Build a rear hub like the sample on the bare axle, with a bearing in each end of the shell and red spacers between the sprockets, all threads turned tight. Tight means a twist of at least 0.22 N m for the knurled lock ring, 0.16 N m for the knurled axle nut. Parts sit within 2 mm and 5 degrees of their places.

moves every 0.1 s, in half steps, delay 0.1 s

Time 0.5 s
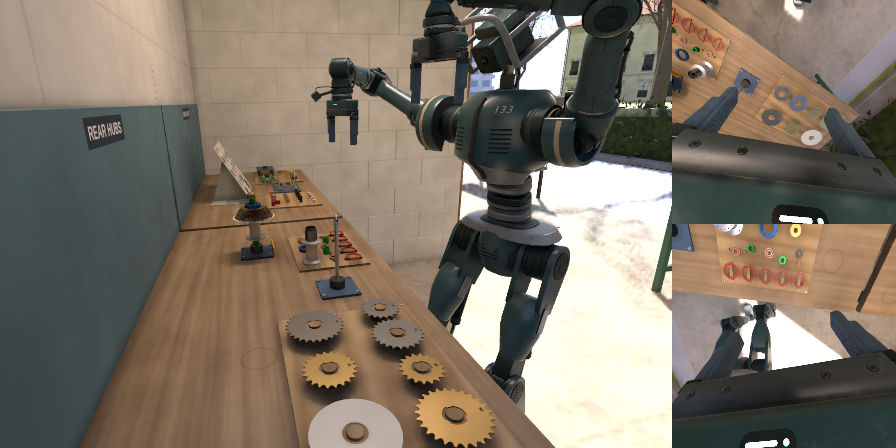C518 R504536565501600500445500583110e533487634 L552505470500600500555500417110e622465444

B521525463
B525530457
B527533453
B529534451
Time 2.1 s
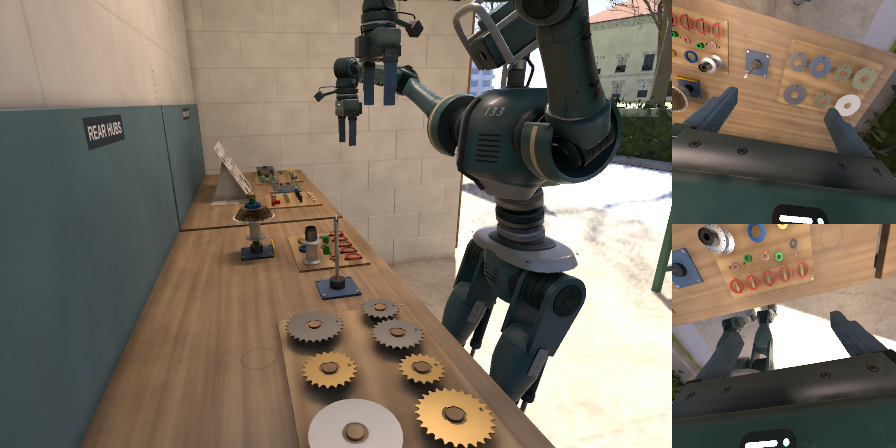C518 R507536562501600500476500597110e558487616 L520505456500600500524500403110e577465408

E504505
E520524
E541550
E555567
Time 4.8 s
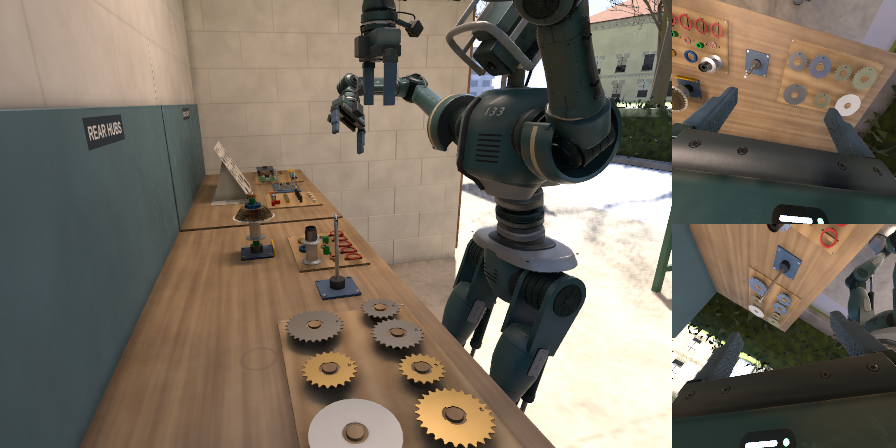C518 R507532539496570428567555550110e568494623 L520505456500600500524500403110e577465407

R453452474429574439500e519532515
R443452488424574432500e517536515
R434458502422574423500e511540513
R428468517420572416500e509540513
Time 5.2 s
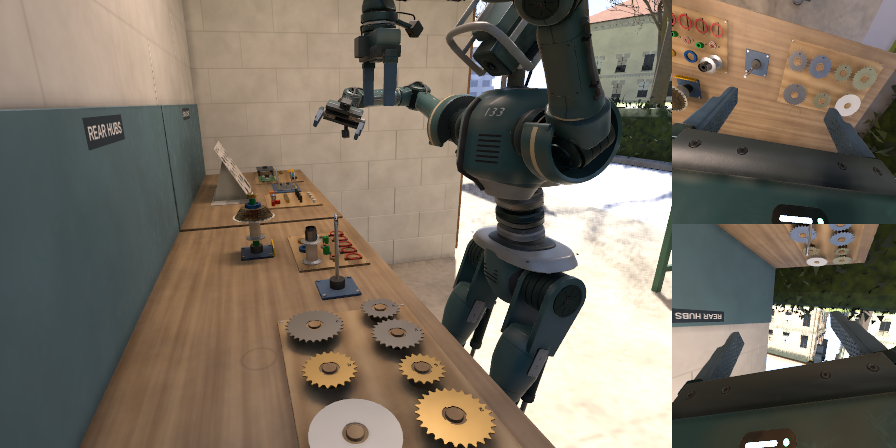C518 R497522534475533409596522481110e572500627 L520505456500600500524500403110e577465407

R424486531419568412500e509540513
R424508541417566409500e504540509
R427532546418562406500e497538505
R437554548421560404500e497536505
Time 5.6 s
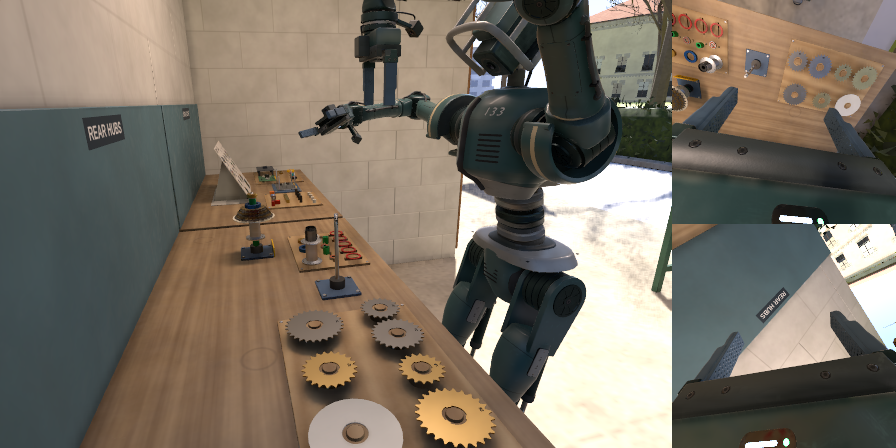C518 R483520539446509416571451449110e574509629 L520505456500600500524500403110e577465407

R448576545423556405500
R463594540427556405500
R479608536432554407500
R494612533438552410500e487522501
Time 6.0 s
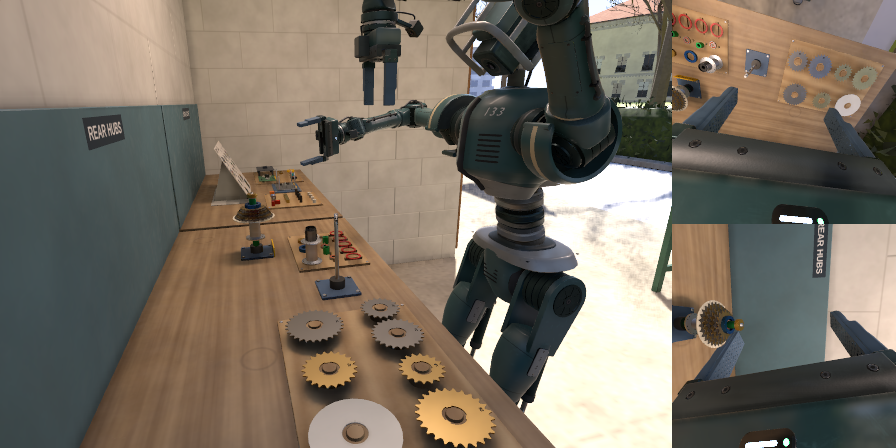C518 R471538549422519441488402484110e572516629 L520505456500600500524500403110e577465407

R507610531443550416500e491520502
R520606528448548421500e494514500
R529600524454546427500e496510501
R536590519459544432500e496510501
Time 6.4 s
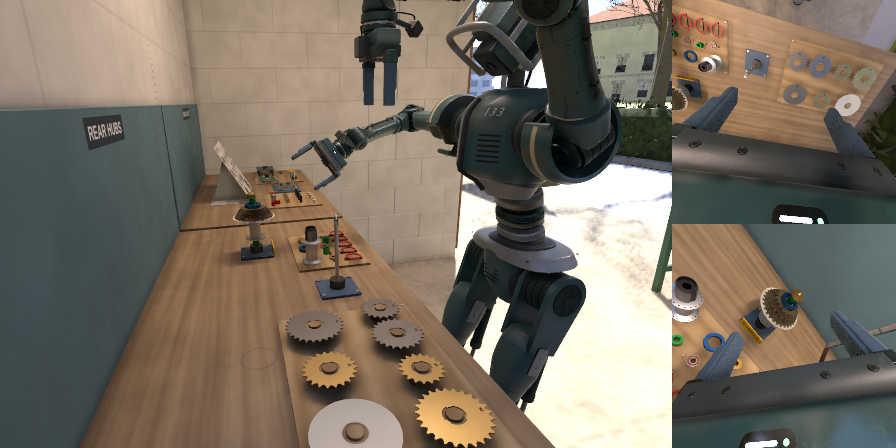C518 R473560555423547457438430534110e570520629 L520505456500600500524500403110e577465407

R540580514465542440500e496510499 Le500500502
R542570513470540445500e494508499
R541560508475536451500e494506499
R542554506480532456500e496506499
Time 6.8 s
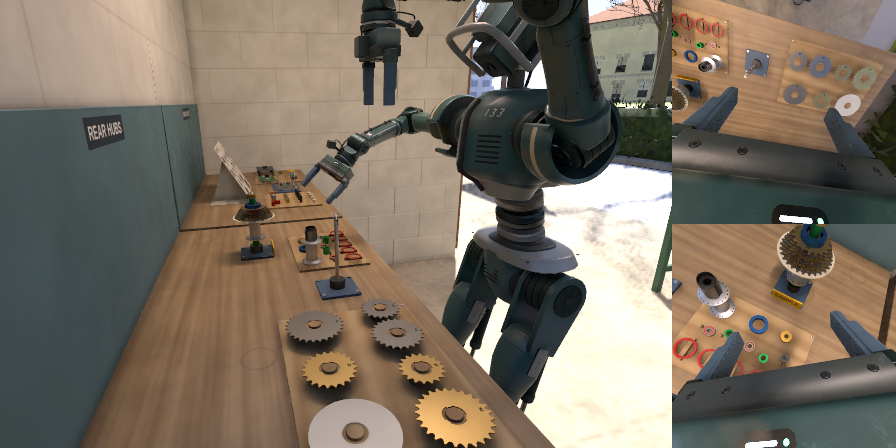C518 R482576558437569464431472567110e569522629 L520505456500600500524500403110e577465408

R538544503484526463500e496506499 Le500500500
R532534504489522470500
R522522501493516478500
R516518500496510484500
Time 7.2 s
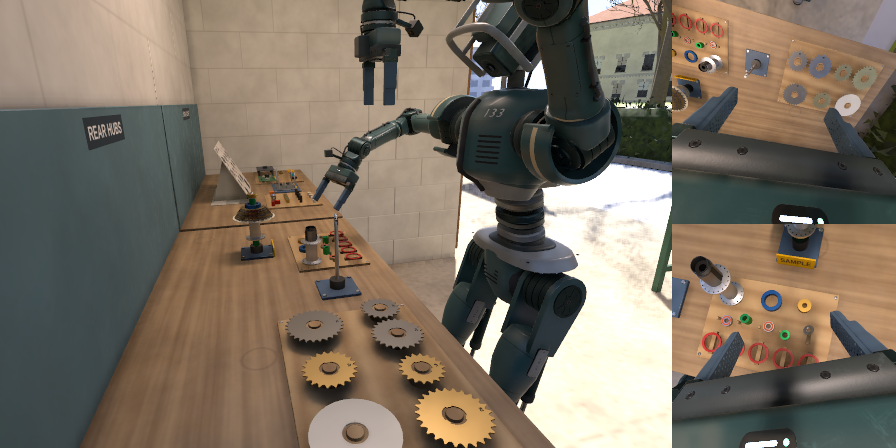C518 R489585559449580467441496581110e569523629 L520505456500600500524500403110e577465408

R508508500498506493500
R504504501499502498500
hold
hold
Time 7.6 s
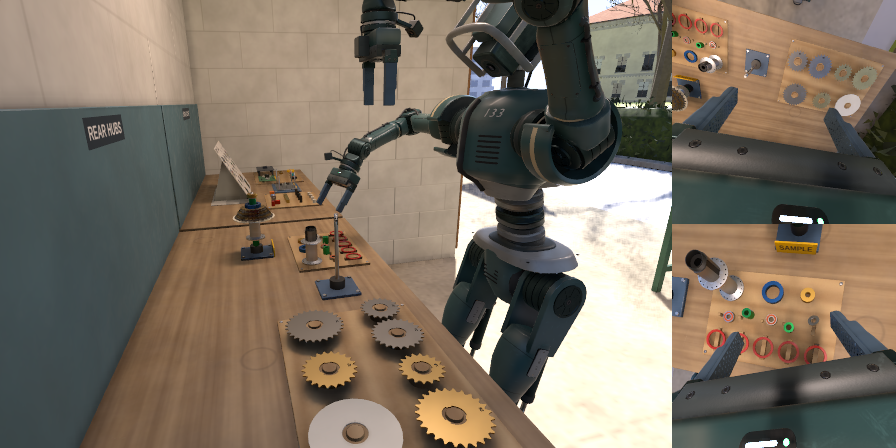C518 R491586559453582468444500583110e568523629 L520505456500600500524500403110e577465408

R498518500500500500460 L497512512518490500460
R498540500500500500460 L492524523541478500460
R500564500500500500460 L487528534565460496460
R500574500500500500460 L486520540581448491460e521558417
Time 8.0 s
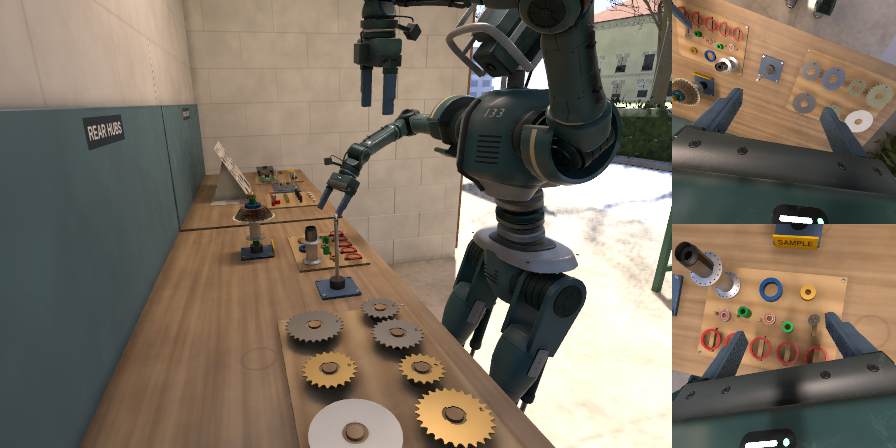C518 R491592559453582468444500583094e567524629 L519508459499598519534519408094e577468403

R500564500500500500460 L484506539586440486460e529562417
R500540500500500500460 L480492532585436480460e534564422
R500518500502500500463 L473480518585434472460e536564431
L467474502582434467460
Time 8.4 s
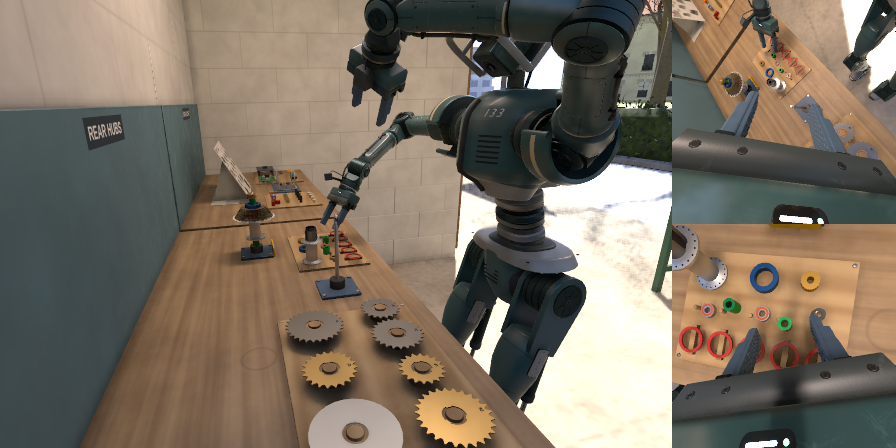C518 R491603559453582467444500583058e563526627 L515509466488570570570556456058e582481387

R500502500500500500500 L459472484580436462465
R500500500 L454472470578436460500
L450478453577438455500
L448488437576440453500
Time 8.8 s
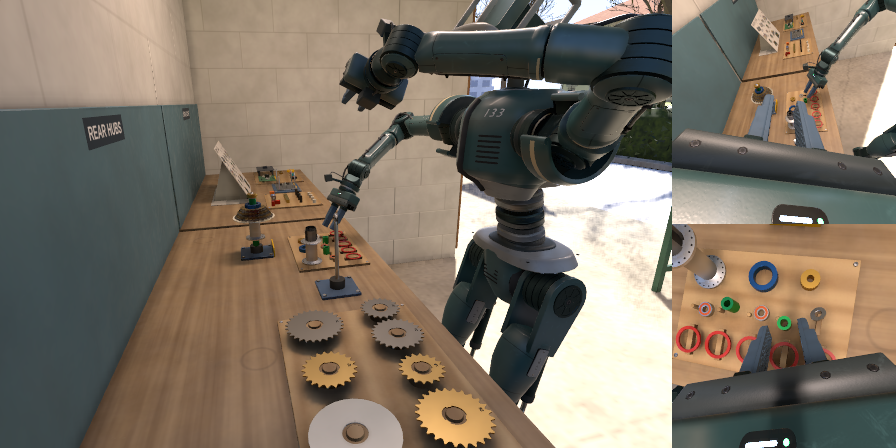C518 R491604559453582468444500583034e563526627 L507503462463529588589538525022e590494375

L443500422574440450500
L442512411574440450500
L447528400574440450500
L451542391574438452500
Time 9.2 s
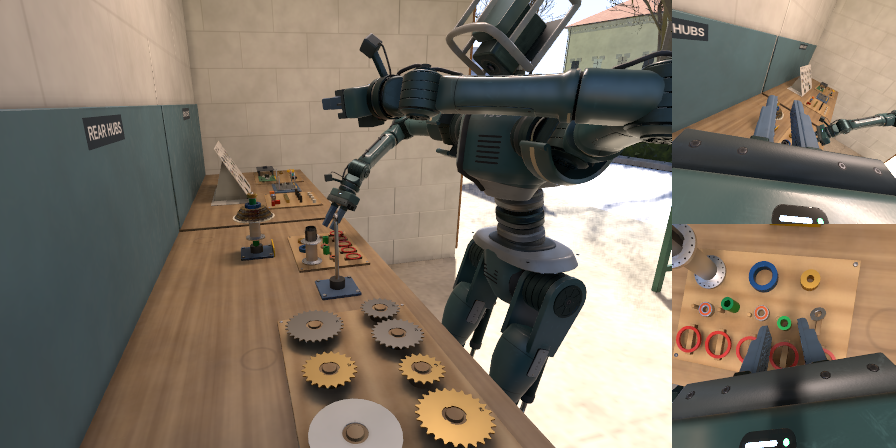C518 R491604559453582468444500583034e563526627 L496503447436504577576488564018e598505369

L459558385571440454500
L469572385567442455500
L479584386562442458500
L490590390557444461500
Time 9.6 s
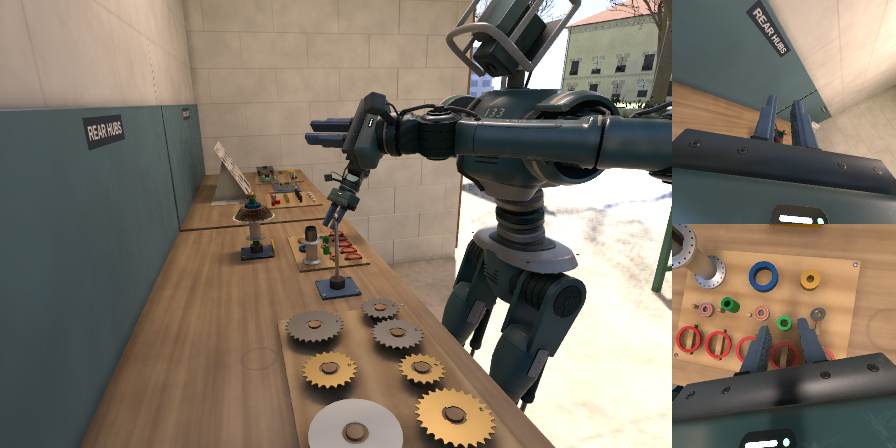C518 R491604559453582468444500583034e563526627 L487517421407501538526428564018e605517366

L501598395554444464500
L512600402549446467500
L523604407547446468500
L532606411543444469500
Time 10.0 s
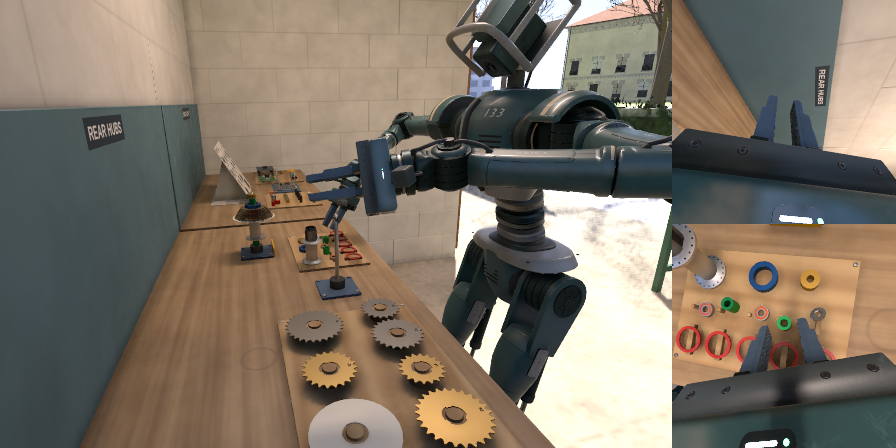C518 R491604559453582468444500583034e563526627 L488538399402518502484407532018e610525365

L543608418538444470500
L554610425536444472500
L563608429531444475500
L572604435527444474500
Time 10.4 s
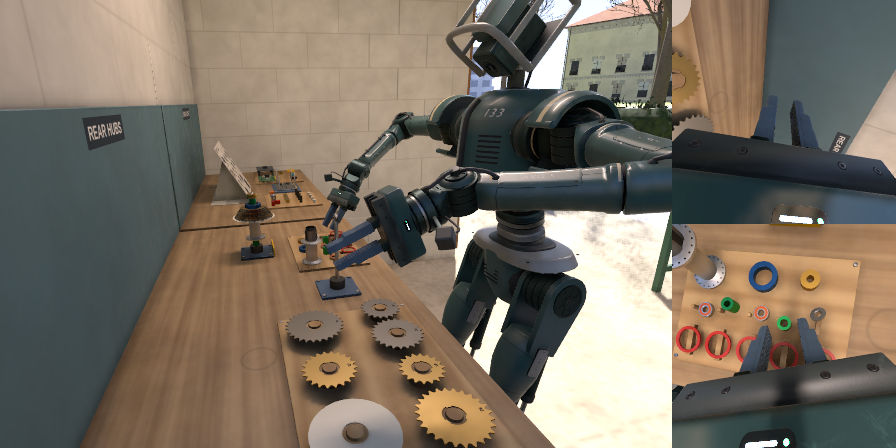C518 R491604559453582468444500583034e563526627 L498561382413541472459409494018e614527365

L581600440525444473500
L585594447520446476500
L571572462513456481500
L549546477508470485500
